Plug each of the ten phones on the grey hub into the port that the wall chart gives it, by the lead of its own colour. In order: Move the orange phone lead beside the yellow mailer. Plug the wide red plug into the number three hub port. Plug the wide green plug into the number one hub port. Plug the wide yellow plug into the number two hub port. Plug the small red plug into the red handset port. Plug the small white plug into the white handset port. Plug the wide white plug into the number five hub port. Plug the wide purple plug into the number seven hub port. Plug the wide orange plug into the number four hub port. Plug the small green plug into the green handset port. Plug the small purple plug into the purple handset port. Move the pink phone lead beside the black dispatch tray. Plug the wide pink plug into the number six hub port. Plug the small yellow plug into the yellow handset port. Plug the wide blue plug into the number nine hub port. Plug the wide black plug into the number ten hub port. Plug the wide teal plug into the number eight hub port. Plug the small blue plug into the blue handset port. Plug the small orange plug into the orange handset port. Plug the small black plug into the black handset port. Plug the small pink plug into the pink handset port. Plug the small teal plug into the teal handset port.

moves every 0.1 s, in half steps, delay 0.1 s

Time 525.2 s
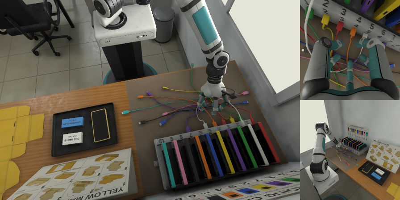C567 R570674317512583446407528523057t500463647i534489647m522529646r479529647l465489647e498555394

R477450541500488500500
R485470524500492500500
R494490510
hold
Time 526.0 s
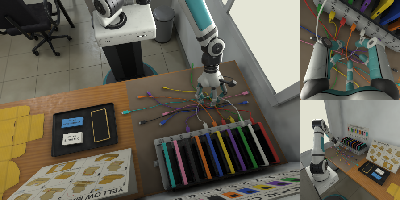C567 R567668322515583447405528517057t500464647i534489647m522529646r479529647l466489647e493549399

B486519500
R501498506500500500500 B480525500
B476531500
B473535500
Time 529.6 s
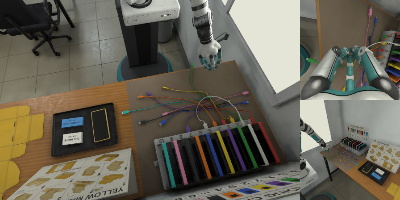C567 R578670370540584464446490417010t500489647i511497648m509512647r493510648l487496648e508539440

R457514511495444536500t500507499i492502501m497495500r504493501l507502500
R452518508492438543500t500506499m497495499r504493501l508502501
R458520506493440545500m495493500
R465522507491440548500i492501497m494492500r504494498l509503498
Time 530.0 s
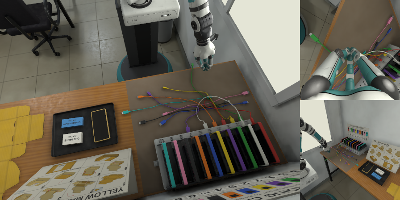C567 R569675373526593476494476403005t500490649i510498652m507510649r495508651l489497651e507540438

R467522506490440550500t500509496i488503495m494492495r506490495l512504495
R470520505491448546500t500509496i489503495m495493494r506491495l511504495
R474516502491458537500t500508495i490503495
R478514503495472528500t500507496i491503496m495494495r506492496l509503496
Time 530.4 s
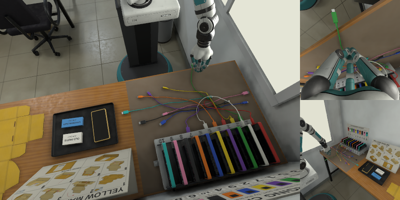C567 R562679373506597475535475410004t500491649i509498651m507510650r495507651l490497652e511541437

R480512503498484517500l509504496
R482510502500494508500t500508496i490503495m493492494r507490495l511504495
R484508504501500504500
R490504502500500502500t500507496m494492495l510504495
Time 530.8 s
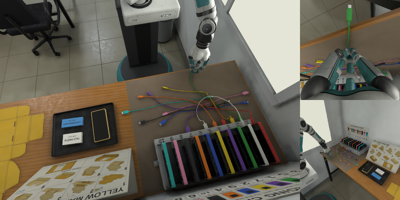C567 R558682374497597474547479415004t500491649i508499651m507510649r496507651l490497652e513543436

Ri491504496m494492495r507491495
Rm494492495r507492495
hold
Rt500507496m494492495r507492495
Rl509505495
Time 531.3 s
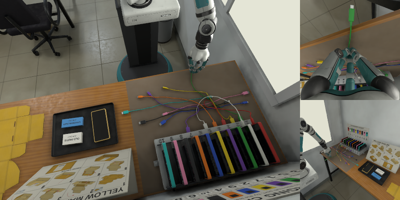C567 R558682374497597475548479415003t500491648i509498651m508510649r498505650l490497652e513543435

Rm494492494
Rm495492494
R499502502l509504495
R499514502m495492495
R496524501t500506496l508504495
R496526501
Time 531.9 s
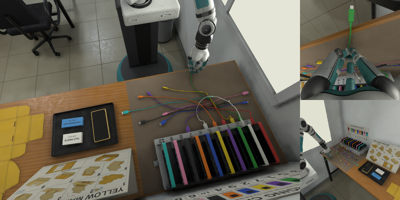C567 R558684374497597474548479415003t500491648i509498651m509510649r498505650l490497651e514544435

R498520500m495492495r506493495
R498514500t500506496r506494495l508504495
R498510499500496500500t500508495i487505493m493491494r507492494l511505494
R495504487500484500500t500520487i470511480m483478482r517478482l529510481
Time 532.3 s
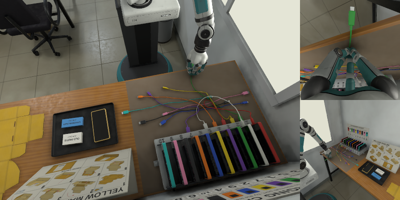C567 R558689374497597475548479415002t500490648i509498651m509510648r499504649l489497651e517546432

R494504477500474500500t500531478i455515463m476468467r525466466l543514465
R499504471500468500500t500534474i451517455m473465460r527463459l547516457
R503504472498466500500t500533475i451517455m474466461r526463460l546515458
R505504472498468500500l546515458
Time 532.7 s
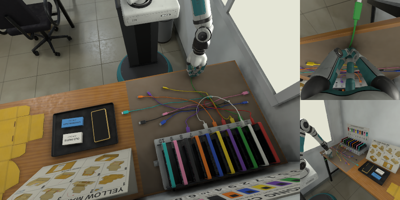C567 R558689369502597475564479426000t500492647i508497651m509507647r501502648l492498650e515547430

R508504473500468500500i451517455m473467462l546515458
R512504474500468500500t500533474r525464460l547515457
R515504476500468498500r525464460
R518504481500466498500r525464461
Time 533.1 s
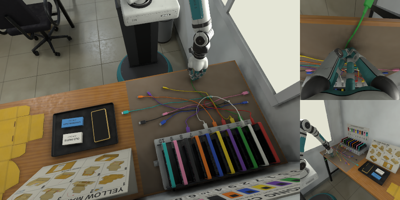C567 R560689364507597476578480441000t500492647i508497651m509507647r501502648l492498651e515548427

R520504483498466500500r524464460
R521504486498468500500t500529478i455515462m476470467r521467467l543513463
R524504488500468498500t500523484i464512473m480476476r516473477l535511473
R524504490500468498500t500517489i473509482m486482484r510480485l526508482
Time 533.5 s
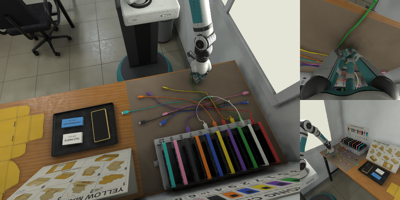C567 R566689360513597478591479464000t500492647i508497651m508507647r500503648l492498651e516550424

R524504490500466500500t500510494i484506491m492489492r504488493l515505491
R525504492500466500500t500505497i492503496m497494496r499495498l508502495
R525504494500468498500i492504496l508503495
R525504494500468498500t500505496i492504496r501494497
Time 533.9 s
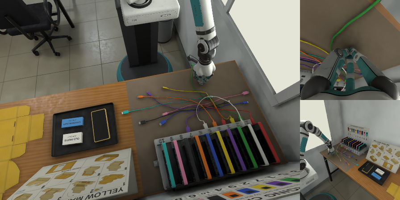C567 R570689358518597482597480485001t500491648i509497651m509509648r499504649l489498651e517552423

R525504494500466500500m497493496l509503495
R525504494500466500500i492504496
R525504494500468498500l509503495
R525504494500468498500t500505497i493505496r502494497
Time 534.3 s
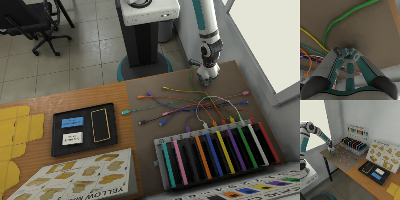C567 R577689357522597488597480512002t500491647i509497651m510509648r499504649l488498651e519555420

R527504493500468498500l508503495
R527504493500466498500
R522504497500470498500
R512504499m497493496l508503496
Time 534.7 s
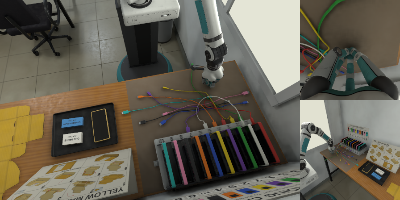C567 R583689355525597493592479534002t500491647i509497651m510509648r499504649l488498650e521558417

R504500501500496500500r503494497
R500492502t500504497l507503496
R499480502i493505497m497493496
R499464502m497493496
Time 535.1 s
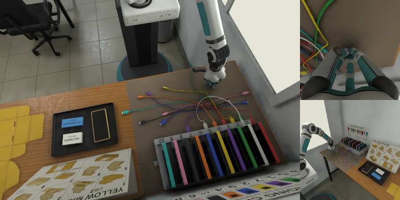C567 R584688355525597494590479538002t500490647i510497651m510509648r499504649l488498650e521558418

R499460502
R498474500i492506496m497493496
Rr503494497
R498498500
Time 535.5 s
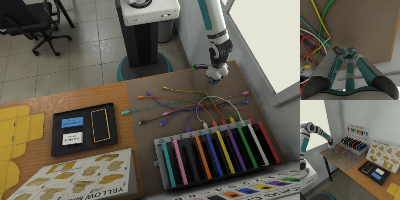C567 R584682355525597494590479538002t500490646i510497652m510509648r499503649l488498650e519555420

Rl506503496
R496496507t500504497i493505496m498493496r503495497l505503496
R489494521499508504500t500496499i501502499m503499498r498502501l497500499
R480492538498516509500t500484500i514498499m509508499r490513500l484496499
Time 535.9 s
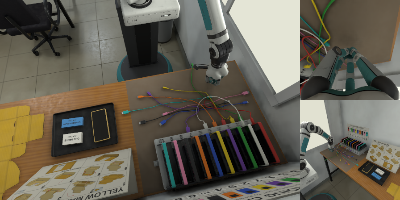C567 R583682356524597494591480537002t500490646i510497652m511509648r500503649l488498649e519554421

R473490558499526513500t500479499i520496497m512513499r488516498l478494498
R466490572497532513500t500483500i522495499m511512500r485520500l482494498
R460492578495532514500i513496497m505509500r489515498l490496498
R456496579495534514500t500498500i505498498m500504500l498498499
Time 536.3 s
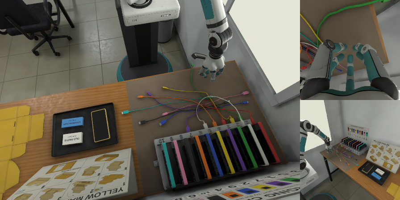C567 R577680369514598488598489519038t500470645i528494650m522520647r489518648l470493647e517547431

R454504579493534512500t500501501i499499498m497502500r497503499l501499500
R454510579492532510500l502499500
R454512573494530508500m498500500l502500500
R461510561493524506500t500501500i499499499m498500500l502500500
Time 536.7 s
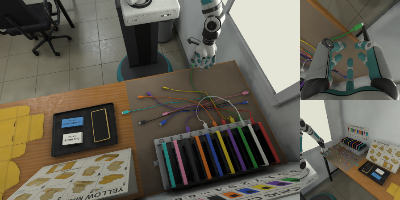C567 R567682386502598481600497495043t500470646i529492648m520523647r484523647l470491647e515542440

R470508545497512505500i499499499l502500500
R479506530501504504500m498500500r499500500
R489502515i499500500
Rt500501500l501500500
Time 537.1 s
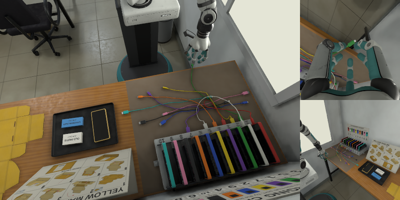C567 R561684394497598479599500487042t500471646i528491647m518523647r484523647l472491647e514540443

R498498500
Ri499500500m499500500l501500500
Rl501500500
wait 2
R496506501497512497500t500502500i498500500m499498500r501499500l502501500
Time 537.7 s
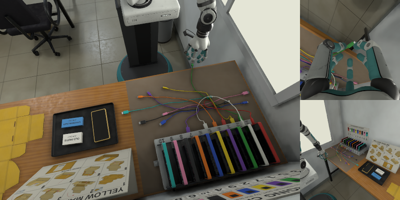C567 R561684394497598479599500487041t500472646i527492647m517523647r483523647l473491647e514541443

R496514501497524495500t500502499i495501498m498497498r503496498l504501498
R497518503495528495500t500507497i488504495m493491495r507490495l511503495
R496518501494528493500t500499500i499500500m499500500r501500500l501500500
R496518501494528493500t500503499i495502498m497496498r503496498l505502498
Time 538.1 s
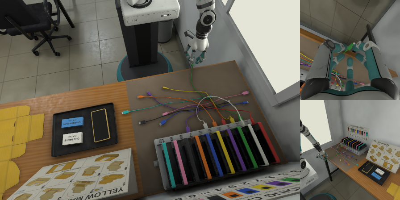C567 R561688394497597476595495468028t500476645i519494644m513518644r488517644l480493644e517542442

R496518501495526495500t500497502i505498503m503504503r497505503l495499503
R499520502497516497500t500501500i499500500m500499500r500499500l501500500
R499522502500506498500t500504499i494502498m497495498r504495498l506502498
R496520501t500499501i503499501m501502501r498502501l498499501
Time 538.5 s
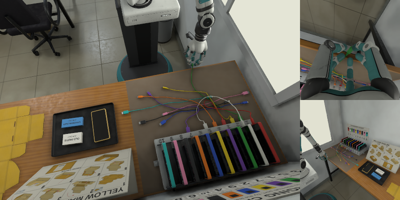C567 R561692394496597475589492456030t500476645i520493645m513518645r487518645l479493645e520544440

R496516501m502503502l496499502
R498508500
Rr498503501
R499498502
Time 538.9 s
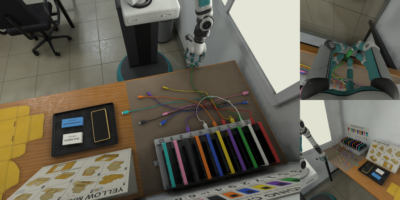C567 R561695394496597475589492456035t500474647i524492646m515521647r485520646l476492647e522546439

hold
hold
hold
hold
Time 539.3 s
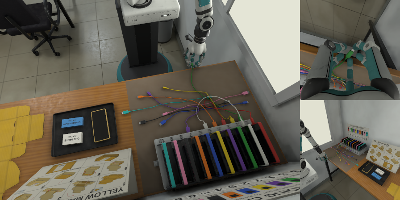C567 R561695394496597475589492456036t500474647i524492647m515521647r485521646l475492647e522546439

R498502500494502501500
R500506502486502501500
R501508504484502502500
R501508504486500501500
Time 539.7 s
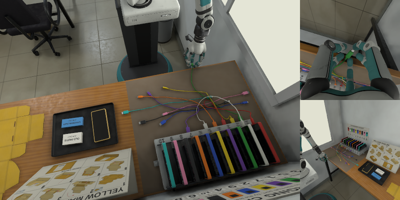C567 R561696395494594467589490456036t500474647i524492647m515521647r485520646l475492647e524547440

R500508502486500501500r499502501
R500508502486502501500
R500504502490502502500
Rr498503502
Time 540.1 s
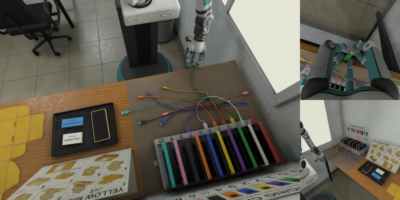C567 R561697395493591459589487456035t500474647i524492647m515521647r485520646l475492647e527548442

hold
hold
Rt500504500i497501500m498497500r501499501l504501500
Rt500505500i495502500m497496500r503496500l505501500
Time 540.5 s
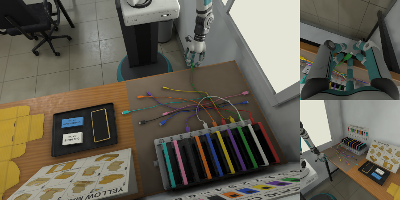C567 R561697395493591458589487456036t500474647i524492647m515521647r485520647l475492647e528548442

Rt500505500m497496500l505502500
Rt500505500i495502500m497495500r504495500l505502500
Rt500505500i495502500m497495500r500499500l500501500
Rt500505500i495502500m497495500
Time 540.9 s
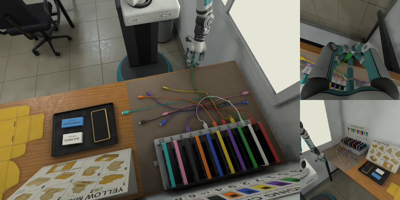C567 R561697395493591458589487456025t500480647i520494647m512516647r488517648l480493647e528548442

Rt500505500i500500499m496495500r499500499
Rt500505500m496495500
Rt500506499m496495499
Rt500506500m496495499
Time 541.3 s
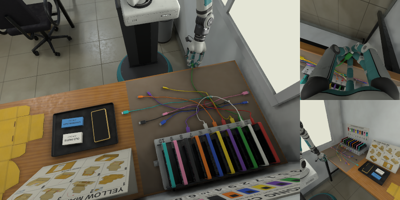C567 R561697395493591458589487456018t500486647i519494646m508511648r487518647l478493647e528548442

Rt500502499i497501499m497496498r502496498l505502498
Rt500505497i492502497m495492495r505492496l510503496
Rt500506495i490503496m494490493r507490495l512504495
Ri492503496l509504495
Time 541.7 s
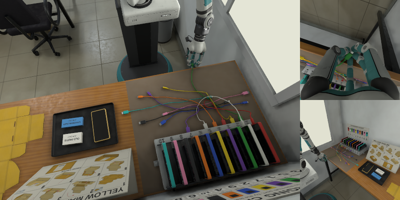C567 R561697395493591458589487456013t500487647i516495645m506510647r490516646l483492646e528548442

Rt500506496i494502497r502494497l505506497
Rt500504498i498501499m498493496r499496499l501505499
hold
Rm497492496r499496499l501506499
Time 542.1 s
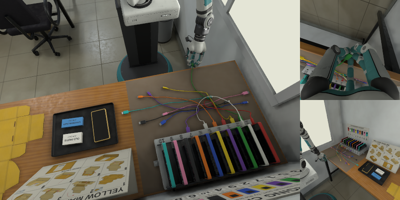C567 R561697395493591458589487456013t500487646i516495645m507510647r491516646l483492646e528548442

Rr499495499
hold
hold
Rm498492495r498495498l501506498
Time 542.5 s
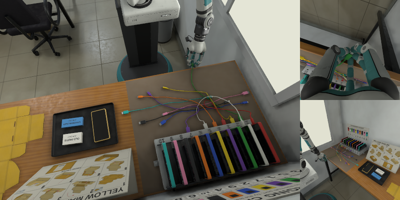C567 R561697395493591458589487456013t500487646i516495645m507510647r491516646l483493646e528548442

hold
hold
R498482499500496500500
R495464495501490504500
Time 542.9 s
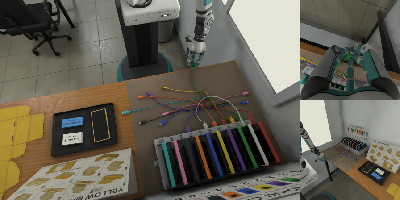C567 R561697395493591458589487456013t500487646i516495645m507510646r490516645l483493646e528548442

R489462490504480507500
R484470483505472513500
R482476478508470517500
R482482476511470518500t500506497i497501498m498491496r498494499l502507498
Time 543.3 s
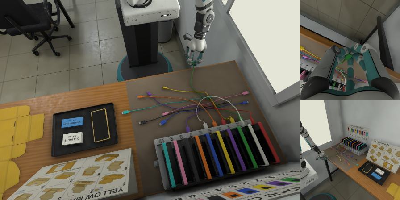C567 R559689391492592461597497474013t500487646i516495645m507510646r490516645l482493646e520544443

R479488474511470518500i496502497m498490495r498493498l503508497
R479490472513470518500t500507496i495502497m497489494r498492497l504508497
R479490472512470516500
R479492472514470513500i497501498
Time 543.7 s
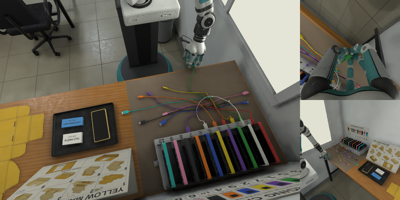C567 R555688386489594467599510494012t500488646i514495644m507510646r490516645l482493646e518543441

R478494470515468513500i497501499
R478494470515468511500t500503499i497501499m495496497r503493497l507503497
R477494473515468509500t500502499
R477494473516468508500m497497498l506504497
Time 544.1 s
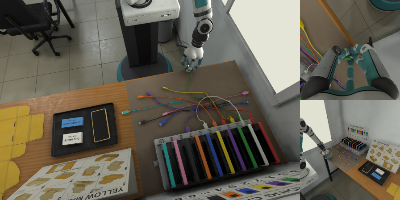C567 R551687380488596475597517519006t500491644i513496644m504505644r491515645l484492645e515544436

R476496471516468506500l505505497
R476496471515466502500
R475498473515466501500
R475498473514466499500
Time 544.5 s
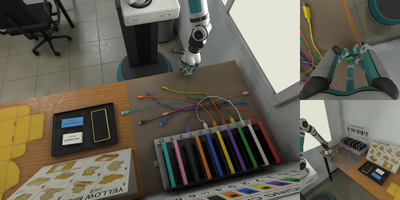C567 R546686373490598484588517544005t500491644i513496644m504505644r492515645l485492645e512544432

R475500473514466499500
R475500473514466497500
R475502475513466495500
R474506478513466493500
